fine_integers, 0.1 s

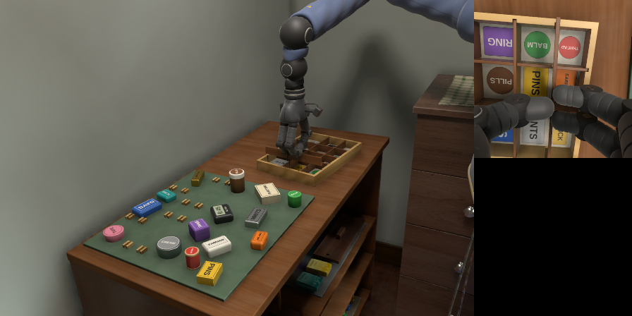R 621 -274 71, -3 1 -100, 31 95 0, 0, tips 0 -11 158, 15 9 160, -15 9 160. Camera 322 902 597, 36 -84 -40, -93 -36 -7
62062,-27404,7082,-4957,-30756,-71,0,0,-1051,15838,1517,902,16006,-1517,901,16012

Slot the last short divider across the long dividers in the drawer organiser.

62029,-27448,6776,-5112,-30608,8,0,0,-289,15328,1517,205,15611,-1517,205,15617
